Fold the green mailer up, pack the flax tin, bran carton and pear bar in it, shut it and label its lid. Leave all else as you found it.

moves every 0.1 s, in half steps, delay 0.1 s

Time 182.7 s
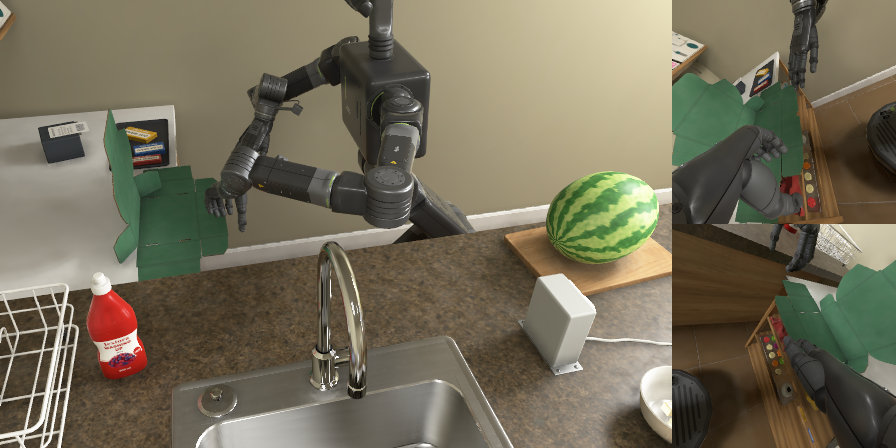C537 R451709600510599513438517423030t555603574i527643597m504653602r482645597l460623586e445692682 L439699523500600500555500417060t515490624i521416625m504415625r488415621l473413609e523652477

R516526474500524502500e491496473 L399506556498510502500
R514524477498524502500e493498471 L399508554500512502500
R516526476498524500500e495500468 L398514552500512500500
R513530473498524500500e497500468 L398524550498514500500
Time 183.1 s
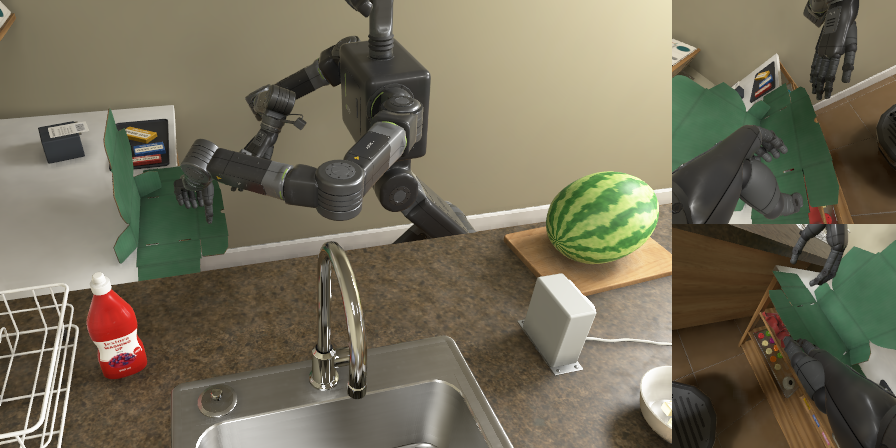C537 R454715595512599511427516434030t555603574i527643597m504653602r482645597l460623586e445693676 L419701534501600500549500413060t515490624i521416625m504415625r488415621l473413609e500653486

R513534471500522500500e501504466 L400534548498514502500
R509540471500518500500 L404546543496516502500
R507544471500516500500 L409558539496516502500
R497546472498510502500 L431576531496514500500
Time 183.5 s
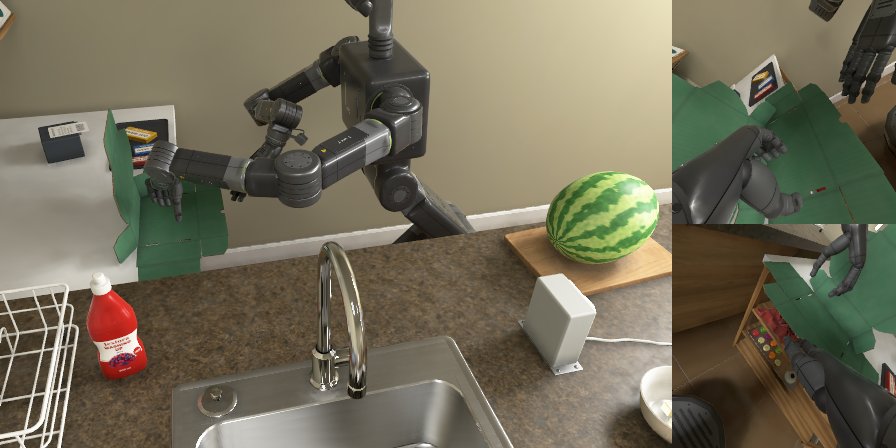C537 R456722589514599509417516446030t555603574i527643597m504653602r482645597l460623586e445694669 L399708543501600499540499408060t515490624i521416625m504416625r488415621l473413609e480657503

R489546473 L454588522
R480536476 L477570510498504502500
R474522480500500500500 L494542503
R466510483 L502524498
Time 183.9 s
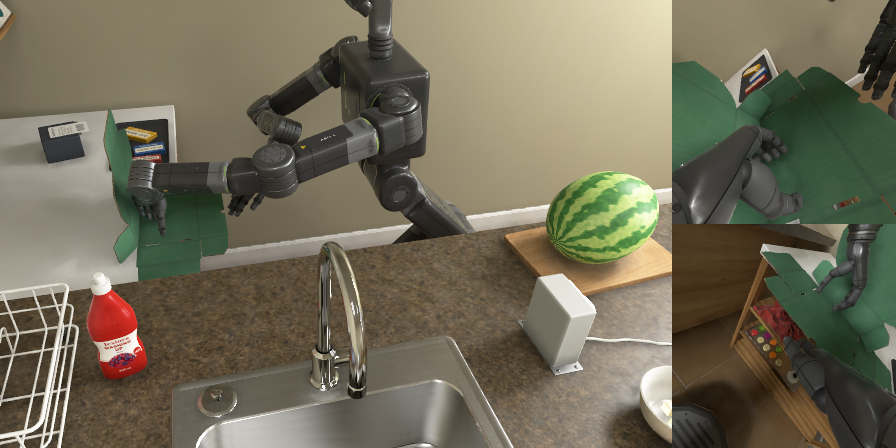C537 R454731583514599508415516450030t555603574i527643597m504653602r482645597l460623586e447698666 L388723548502600498533497406060t515490624i521416625m504415625r488415621l473413609e468664521

R463498487 L504524498
R469478493 L504526498
R475458494500502498500m500499501 Li501499500m500500501
R475446494m501501500e479470486
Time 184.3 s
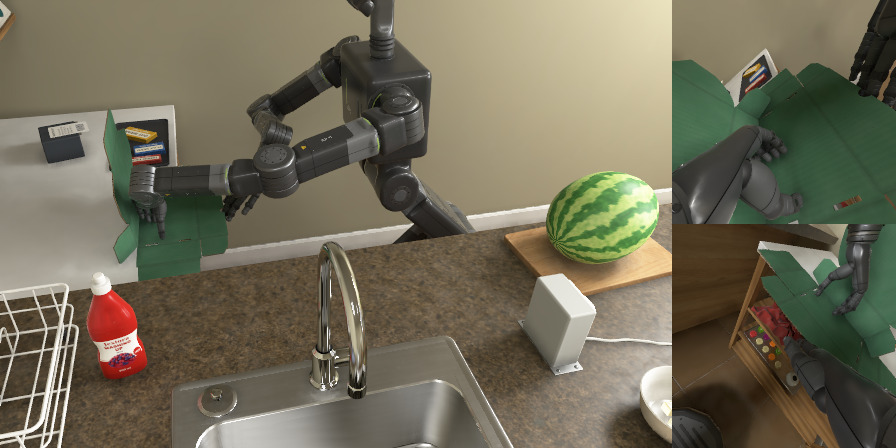C537 R448731581514599508415516450029t555603574i527643597m503652603r484642601l460623586e446697665 L388724548500600499534499406060t515491624i520417625m504415625r488415621l473413609e468666523

R473444493502500498500r498505494l500501499 Lm500500501e498502500
R469442493502498498500m502503497r497507491l500500499 Lt501499500i502498501
R465444491502498498500r496509489 Li502497501
R459452490502500496500m503502497 L506526497
